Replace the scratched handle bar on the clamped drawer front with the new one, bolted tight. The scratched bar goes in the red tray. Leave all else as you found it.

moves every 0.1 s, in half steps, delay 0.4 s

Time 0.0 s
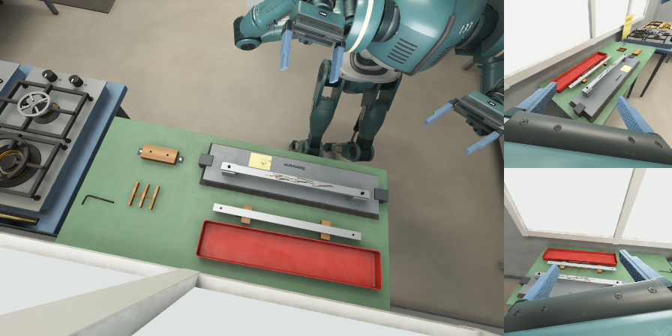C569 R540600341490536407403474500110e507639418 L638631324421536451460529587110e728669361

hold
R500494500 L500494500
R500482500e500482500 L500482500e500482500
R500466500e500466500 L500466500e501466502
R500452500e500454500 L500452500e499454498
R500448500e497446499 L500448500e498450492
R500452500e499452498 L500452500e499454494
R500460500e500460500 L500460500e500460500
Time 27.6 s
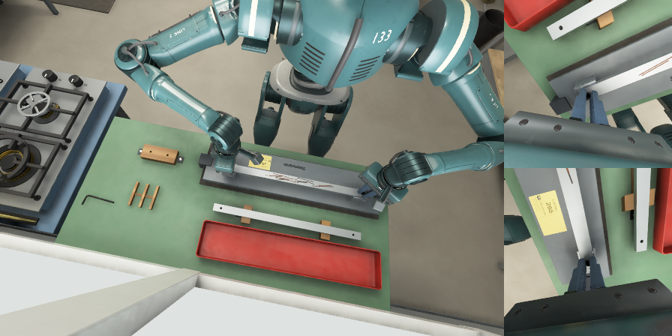C569 R496674317501600500507500400009e437620365 L600676296500600500419500559009e672628318

R496500498498380501500 L500498503501380502500
R496500498498382501500 L500498503501382502500
R496500498498390501500 L500498503501390502500
R498500497498430501500 L500498503502430499500
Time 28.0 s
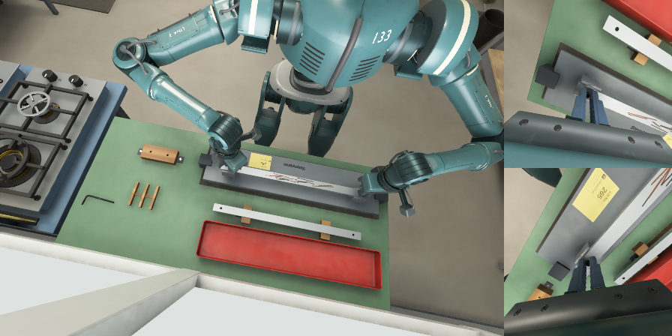C569 R496674317501600500582499442009e437618365 L600676296500600500403500474009e671631319

L500498503502474499500
R498500497498496501500
hold
hold
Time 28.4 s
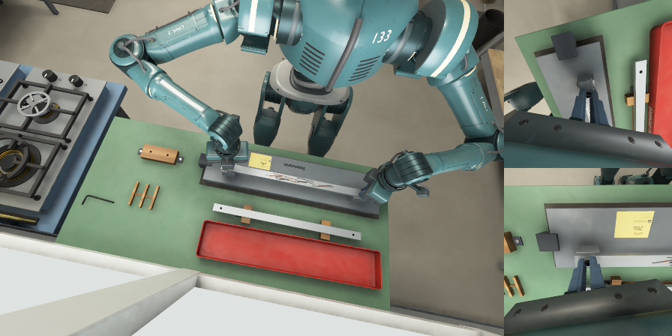C569 R495674317500600500598500520009e437617365 L600676297500600499453499412009e670635320

R498500497500550500510 L498498501500550500510
R498500497500600500506 L498498501500600500506
R500500500498620501500 L498500501500620500500
R500500500498620501500 L501502502500620500500
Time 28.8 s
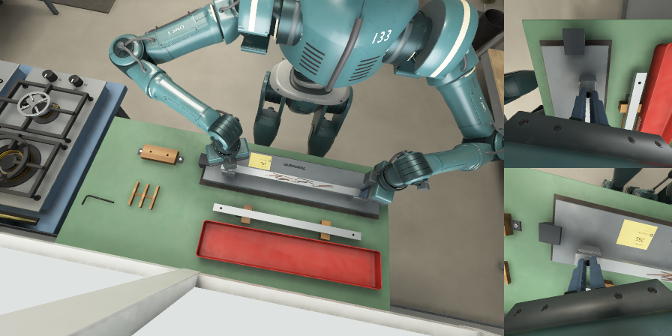C569 R495674317500600500597500526009e437617365 L600676297500600500458500409009e670635320

R500500500500620500500 L500500500499620498500e507476493
R500500500500622500500 L500500500499622498500
R500500500500620500500 L500500500499620498500
R500502500500618500500 L500502500500618500500
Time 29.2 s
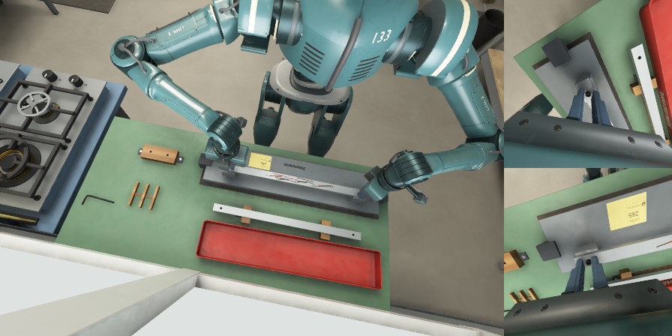C569 R495674317500600499591500458015e437619365 L600676297500600500410500457015e672632319

R500502500500620500500e500502500 L500500500500620500500
R500500500500620500500 L500500500499620498500
R500498500500620500500 L500500500499620498500
R500500500500620500500 L500500500500620500500
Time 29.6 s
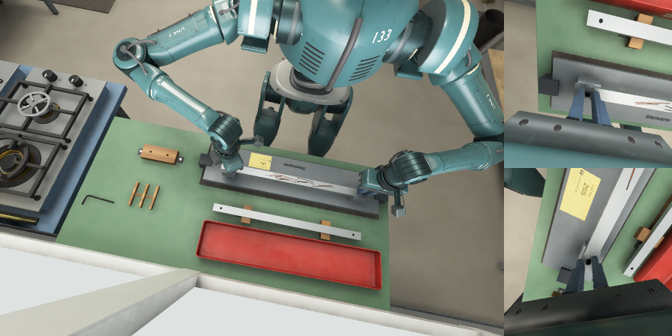C569 R495674317500600500524500403015e437621365 L600676297500600500410500544015e672628318

R500502500498620501500 L500500500500620500500
R500500500498620501500 L500500500499620498500
R500500500500620500500 L500500500499620498500
R500500500500620500500 L500500500500620500500
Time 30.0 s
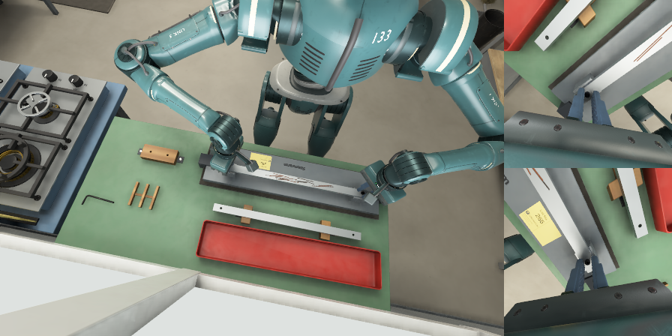C569 R495674317500600500440500420015e438622366 L600676297500600500477500597015e673625317

R500500500500620500500 L500500500500620500500
R500500500500620500500e501504502 L500500500499620498500e501482494
R500500500500620500500 L500500500499620498500
R498500501500620500500 L500500500500620500500
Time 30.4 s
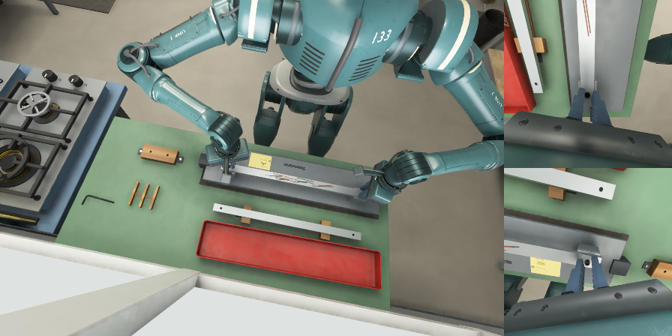C569 R495675317500600500400500497015e438624366 L600676297500600500562500579015e673623316

R500500500500620500500 L500500500500620500500
R500500500500612500485 L500500500499612498485
R500502500500570500500 L500500500499570498500
R500500500500516500500 L498500501500516500500
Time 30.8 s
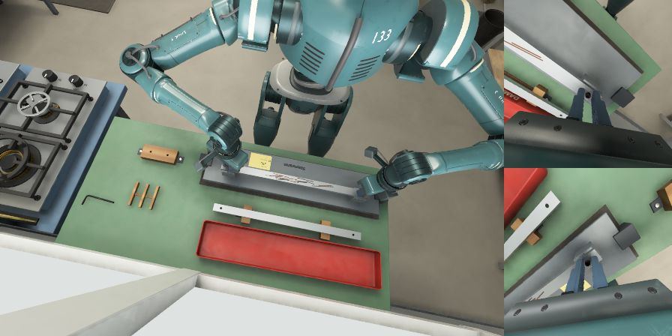C569 R495675317500600500435500576015e439626367 L600676297500600500600500501015e673620315

R501500502500454500500 L496500501501454502500
R500500500500406500500 L497498500501408502500
R501500502500386500500 L497498500501386502500
R500500503500380500500 L497498500501378502500
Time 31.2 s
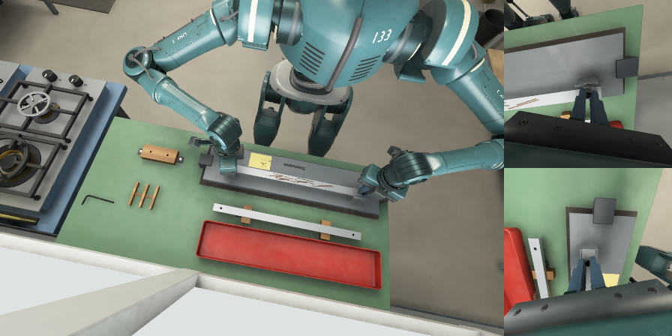C569 R495674317500600499492501600009e439628367 L601676297500600500581500442009e674618315

R500500503501380502500 L498498501500378500500
R500500503501380502500e497486495 L498498501498380501500
R500500503503380500500 L500498500500382503500e500504503
R498500504502380499500 L500498500501380502500
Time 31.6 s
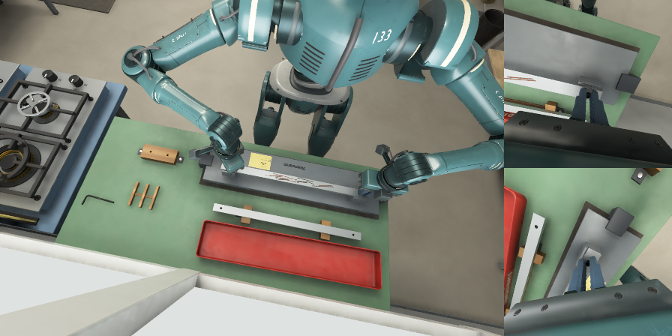C569 R495674317500600499432501573009e439626367 L600676297500600500600500505009e673621316

R498500504500380500500 L500498500501380502500
R497500502501380502500 L501498502500378500500
R497500502501380502500 L501498502500380500500
R495500503501380502500 L501498502500382500500
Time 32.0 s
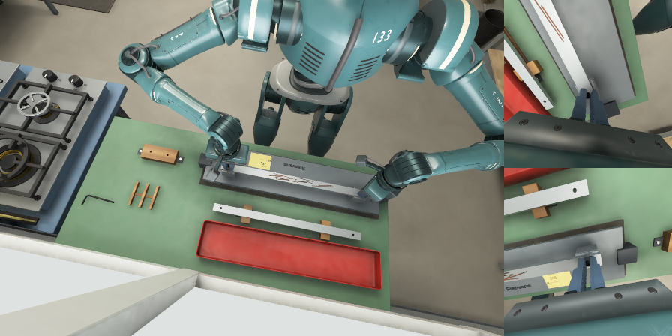C569 R496674317500600500400500493009e438623366 L600676297500600500559500581009e673623316

R494500502500380500500 L501498502501380502500
R494500502501380502500e496484498 L500498503503380500500
R496500501500380503500 L501498504503380500500
R496500501498382501500 L501498504503380500500
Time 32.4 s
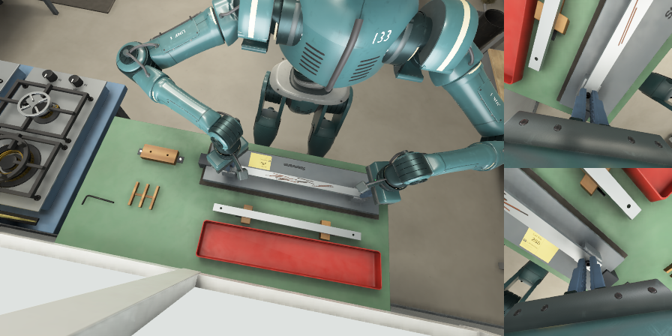C569 R496674317501600500443500418009e438622365 L600676296500600500474500596009e673626317

R494500499498380501500 L501498504503380500500
R494500499498380501500 L501498504503380500500
R494500499498380501500 L500498503503380500500
R496500498500380503500 L498498504503382500500e497510502
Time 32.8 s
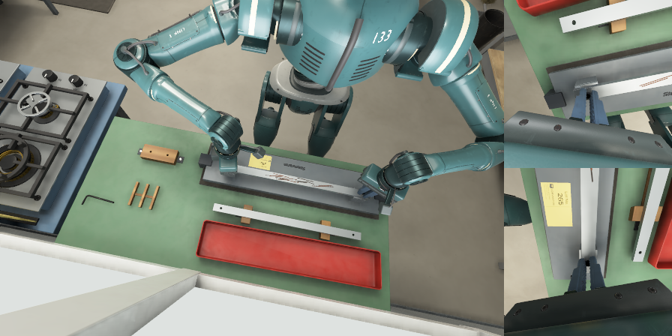C569 R496674317500600500528500404009e437619365 L600676296500600500408500540009e672629318

R496500498500382503500 L498498504501382502500
R496500498500388500500 L498498504501388502500
R498500497500430500500 L498498504501430502500
R498500497498476501500
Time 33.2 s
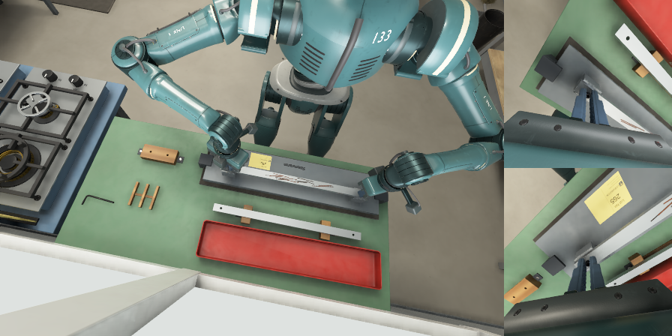C569 R496674317501600500592499462009e437618365 L600676296500600500411500454009e671632319

L497498502502496499500
hold
hold
R498500497498550501510 L497498502501552502510
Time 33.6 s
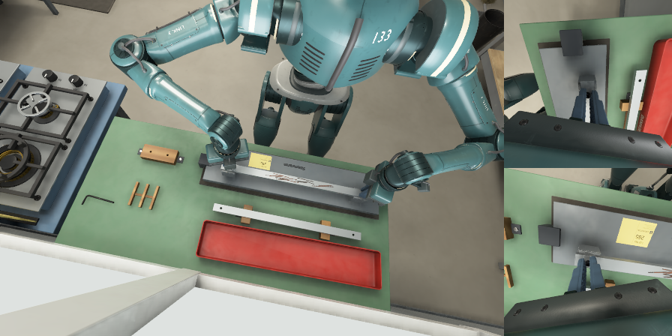C569 R495674317500600501597500525009e437617364 L600676296500600499457499410009e671634320

R498500497498600501506e500500500 L497498502500602500506
R499500498500620500500 L498500501500620500500
R500500500499620498500 L500500500500620500500
R501500502500620500500 L503500500499620498500
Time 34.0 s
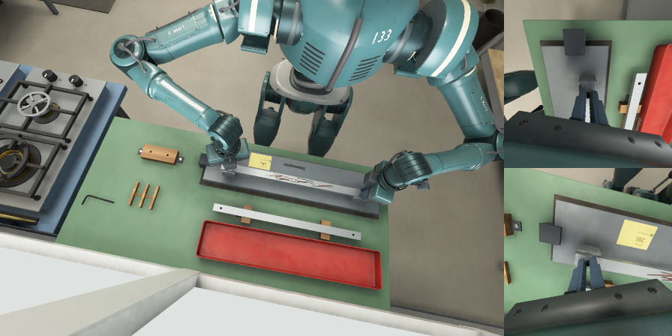C569 R495674317500600500598500522009e437617365 L600676296501600500455500411009e671634320

R500500500500618500500 L501500502499620498500
R500500500500620500500 L500500500500620500500
R500502500500620500500 L500502500500620500500
R500500500500620500500 L500502500499620498500
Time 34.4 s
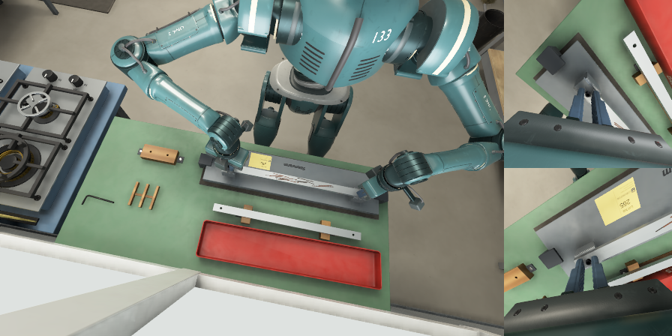C569 R495674317500600500579500439015e437619365 L600676297500600500402500478015e672630318

R500500500500620500500e500502500 L500500500499620498500
R500500500498620501500 L498500501500620500500
R500500500498620501500 L498500501500620500500
R500500500500620500500 L500498500499620498500
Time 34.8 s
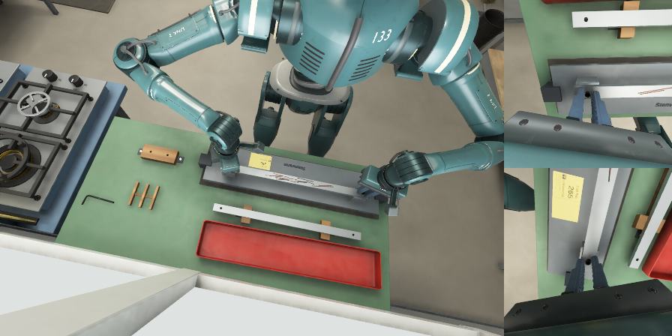C569 R495674317500600500503500400015e437621366 L600676297500600500422500562015e672627318

R500500500500620500500 L500500500499620498500e503478493
R500500500500620500500 L499500498500620500500
R500500500500620500500 L500500500500620500500
R500500500500620500500 L500500500500620500500
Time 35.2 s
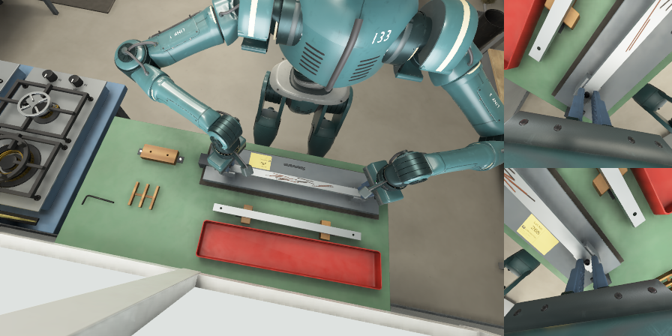C569 R495674317500600499424500435015e438622366 L600676297500600500499500600015e673625317

R500500500500620500500 L500500500499620498500
R500500500500620500500 L500500500499620498500
R500500500500620500500 L500500500499620498500
R500500500500620500500e501506502 L500500500500620500500
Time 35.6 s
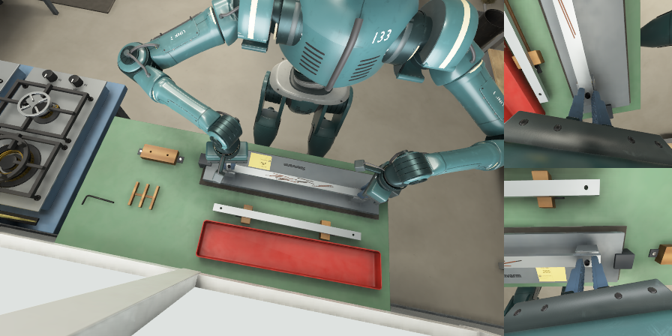C569 R495674317500600500402500519015e438624366 L600676297500600500577500563015e673621316

R501500502500612500485 L500500500500612500485
R500500500500570500500 L500500500499570498500
R500500500500516500500 L500500500500516500500
R500500500500454500500 L497500502501454502500
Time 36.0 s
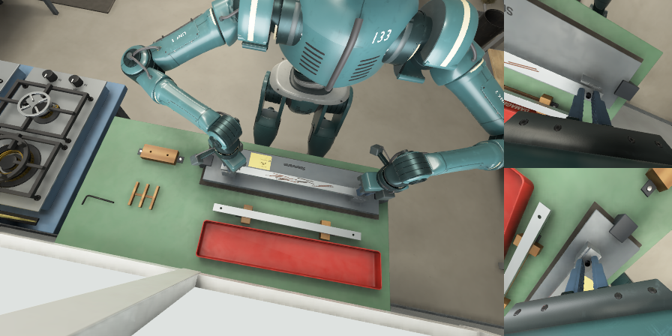C569 R495674317500600500453500588015e439627367 L600676297500600500598500479015e673619315

R500500500500406500500 L498500501501406502500
R498500501500384500500 L498500501501386502500
R498500501500380500500 L498500501501380502500
R500500503501380502500 L498500501501380502500
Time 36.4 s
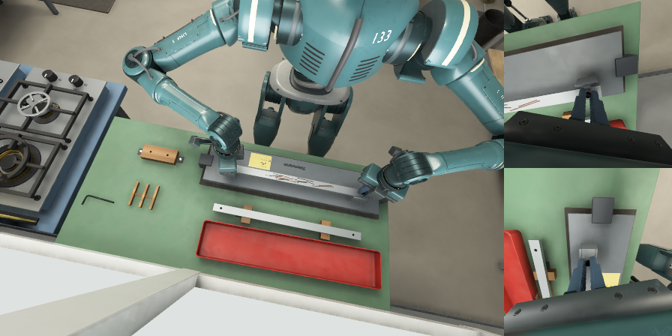C569 R495674317500600499487501599009e439627367 L601676297500600500584500446009e674619315

R500500503501382502500 L498500501501380502500e498504501
R500500503500380500500 L498498501501380502500
R497500502500380500500 L498498501501380502500
R497500502500380500500e496484498 L498498501501380502500
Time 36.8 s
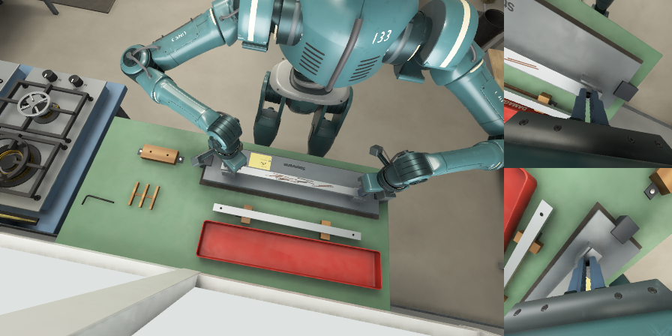C569 R495674317500600499417501556009e438625366 L600676297500600500596500527009e673621316

R497500502501380502500 L500498503501378502500
R497500502501380502500 L500498503500380500500
R497500502501380502500 L500498503500380500500
R496500501500380500500 L500498503501380502500
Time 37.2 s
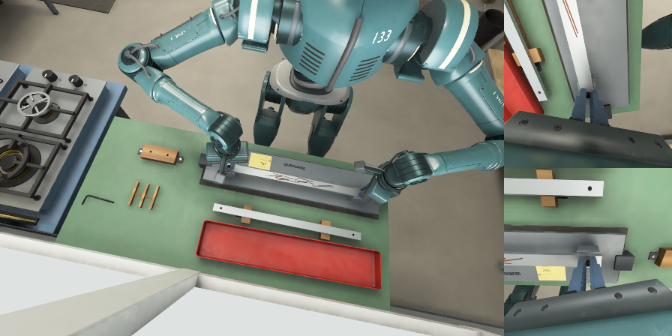C569 R496674317500600499404500471009e438623366 L600676297500600500540500592009e673623316

R496500501500380500500 L500498503501382502500
R496500501498380501500 L500498503503380500500
R496500501500380503500 L500498503503380500500
R496500501500382503500e498486497 L500498503501380502500
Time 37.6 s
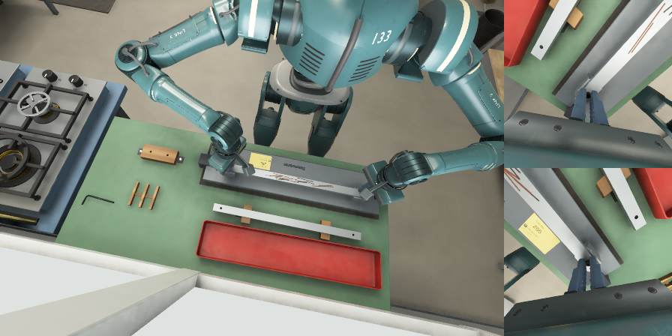C569 R496674317500600500463500407009e437621365 L600676296500600499453501588009e673626317

R497500500500382500500 L500498503501380502500
R497500500500380500500 L500498503501380502500
R497500500500380500500 L500498503501380502500
R497500500498380501500 L500498503501380502500e495512503
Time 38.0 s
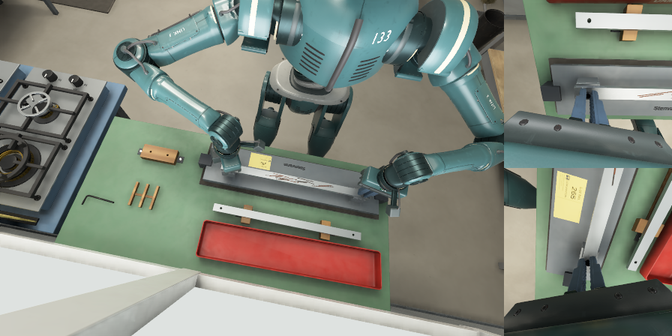C569 R496674317500600500549500413009e437619365 L600676296500600500402500519009e672630318

R497500500498388501500 L500498503501388502500
R497500500500428500500 L500498503501430502500
L500498503501474502500
hold
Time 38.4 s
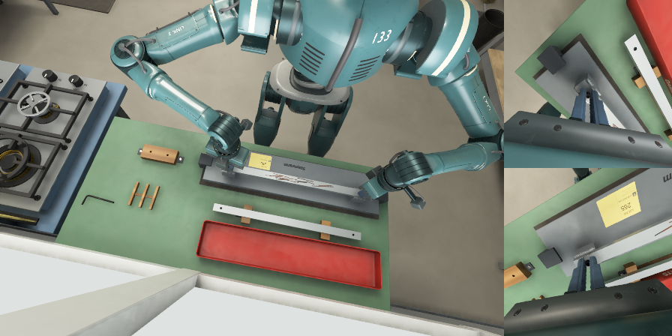C569 R496674317501600500599499483009e437617365 L600676296500600499424500435009e671633319

hold
L500500500500500500500
hold
hold
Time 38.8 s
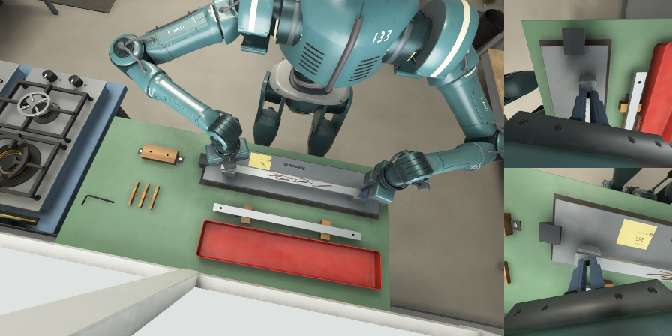C569 R495674317501600500597499526009e437617365 L600676297500600499458499409009e671634320

hold
R499500498498550501510 L498500501502552499510
R497500500500600503506 L500498503500602497506
R500500500500620500500 L498498501499618498500
R500500500500620500500 L500500500500618500500
R500500500500620500500 L500500500500620500500
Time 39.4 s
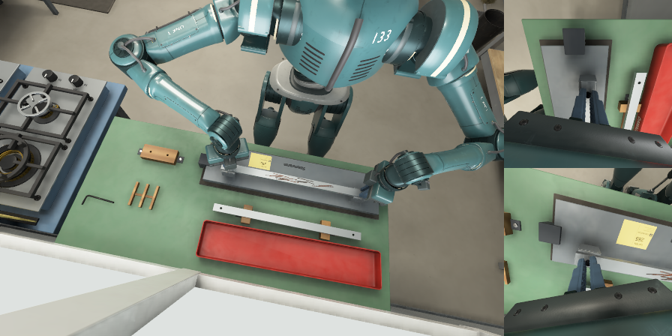C569 R495674317500600500599500512013e437617365 L600676297500600500445500416013e671634320

R500500500500620500500 L500500500500620500500
R500500500500620500500 L500500500497620500500
R500500500500620500500e500502500 L500500500499620498500
R500500500500620500500 L500500500500620500500
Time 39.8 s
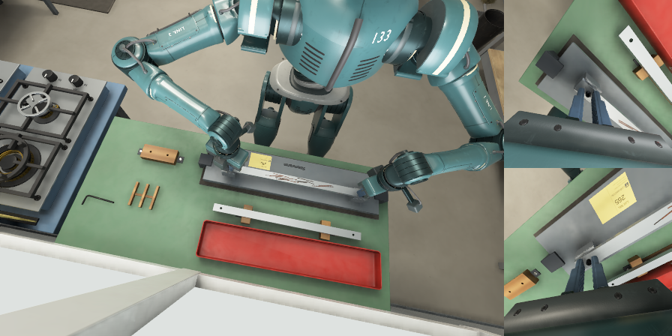C569 R495674317500600500572500430015e437619365 L600676297500600500401500489015e672630318

R500500500500620500500 L500500500500620500500
R501500502500620500500 L500500500499620498500
R500500500500618500500 L498500501499620498500
R500500500498618501500 L500500500500620500500
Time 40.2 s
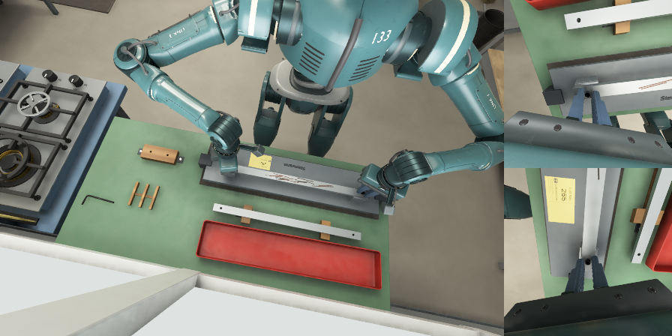C569 R495674317500600500491500400015e437620365 L600676297500600500429500571015e672627317

R500502500498620501500 L500500500500620500500e504478495
R500500500500620500500 L499500498500620500500
R500500500500620500500 L500500500499620498500
R500500500500620500500 L500500500499620498500
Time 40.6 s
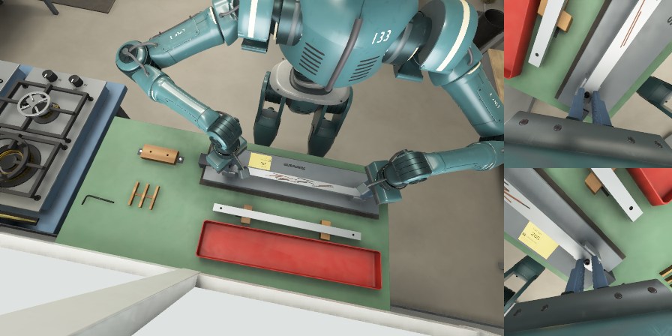C569 R495674317500600500417500444015e438623366 L600676297500600500511500599015e673625317

R500500500500620500500 L500500500500620500500
R500500500500620500500e501504502 L500500500500620500500
R500500500500620500500 L500500500499620498500
R500500500500620500500 L500500500499620498500
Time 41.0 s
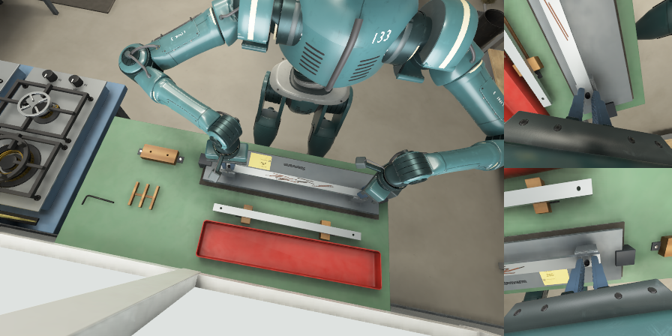C569 R495674317500600500404500529015e438625366 L600676297500600500584500554015e673621315

R500500500500612500485 L500500500500612500485
R500500500500570500500 L500500500500568500500
R501500502500516500500 L500500500500516500500
R501500502500454500500 L497500502500454500500
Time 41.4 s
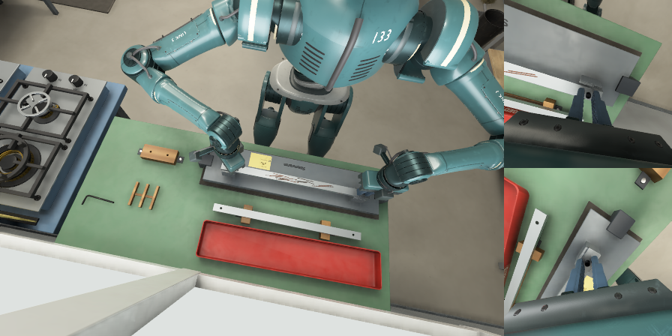C569 R495674317500600500463500593015e439627367 L600676297500600500595500468015e673619315

R501500502500406500500 L498500501500406500500
R501500502500384500500 L498500501501386502500
R501500502501378502500 L498500501501380502500
R500500503501378502500 L498500501501380502500
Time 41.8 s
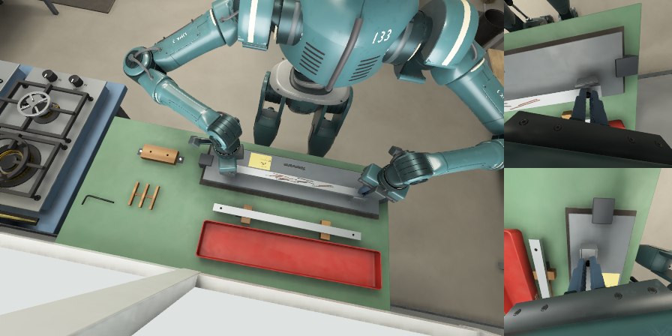C569 R495674317500600499479501598009e439627367 L601676297500600500589500454009e674619315

R500500503502378499500 L498500501501380502500
R500500503502378499500 L498500501501380502500e501504502
R498500504501378502500 L498500501500380500500
R498500504501378502500e495482496 L498500501500380500500
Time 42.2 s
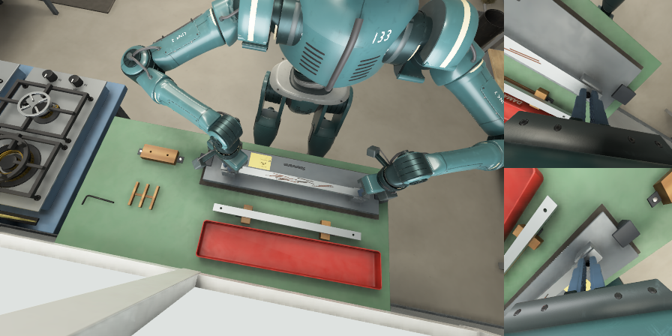C569 R495674316500600499412500547009e439626366 L600676297500600500593500538009e673621316

R498500504501378502500 L500500503500380503500
R495500503501378502500 L500498503500380503500
R495500503501378502500 L500498503501380502500
R495500503501378502500 L500498503503380500500
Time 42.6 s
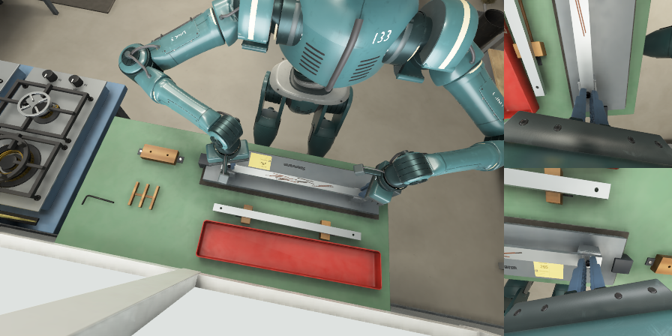C569 R496674317500600499408500461009e438623366 L600676297501600500529500596009e673623316

R494500502501378502500 L500498503503380500500
R494500502501378502500 L500498503501380502500
R493500500498378501500 L500498503501380502500
R494500499498378501500 L500498503503382500500
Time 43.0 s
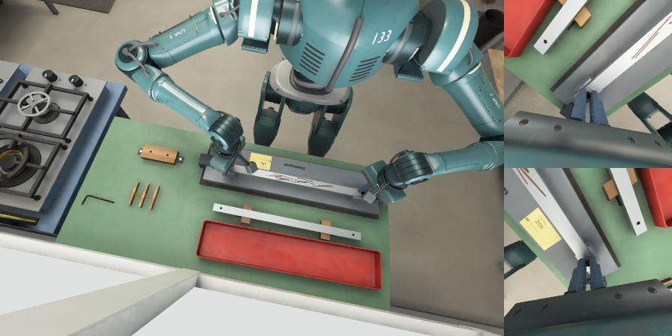C569 R496674317501600500472500404009e438621365 L600675296500600500443500582009e673626317

R494500499500378503500 L500498503503382500500
R494500499500378503500 L500498503503380500500
R496500498498378501500 L500498503501380502500
R495500496498380501500e498484497 L500498503501380502500
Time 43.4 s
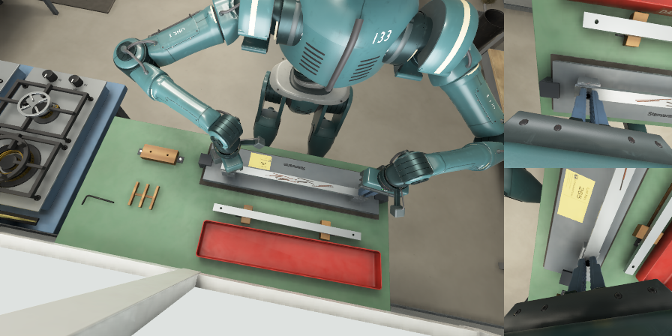C569 R496674317501600500558499418009e437620365 L600675296500600500400500508009e672629318

R496500498498386501500 L500498503501388502500
R498500497498426501500 L500500503501430502500e498502501
R498500497 L500500503502474499500
hold
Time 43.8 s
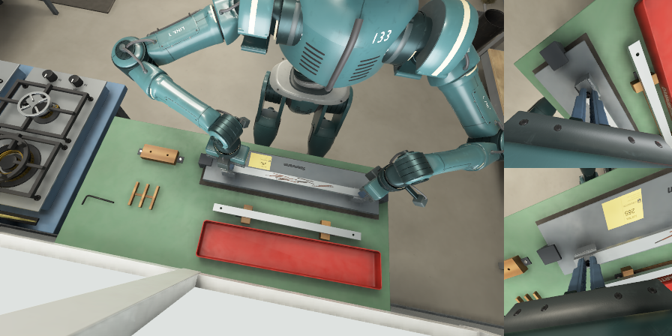C569 R496674317500600500600500493009e437618365 L600675296500600499431500427009e671633320

hold
R498500497500548500510 L498500501500552500510
R498500497500598500506 L498500501500600500506
R500500500500618500500 L500498500500620500500
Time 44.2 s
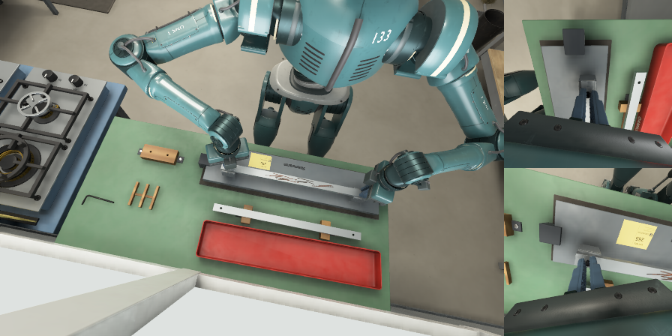C569 R495674317500600500597500525009e437617365 L600675297500600500458500409009e671634320

R500500500498620501500 L501500502500620497500
R500500500498620501500 L500500500499620498500
R500500500500618500500 L498500501500620500500
R500500500500620500500 L500500500500620500500
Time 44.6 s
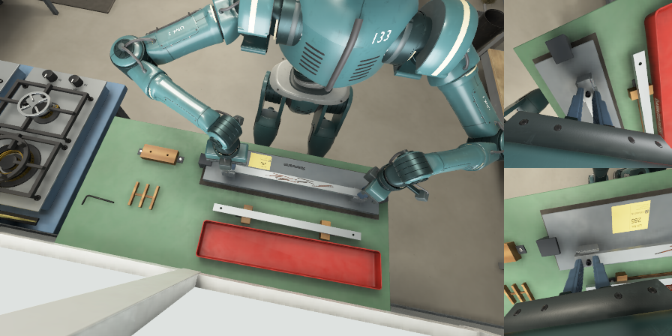C569 R495674317500600500595500469015e437618365 L600675297500600500415500447015e672631319

R500500500500620500500 L500500500500620500500
R500502500500620500500e500500500 L500500500499620498500
R500502500500618500500 L500500500499620498500
R500500500500620500500 L500500500500620500500
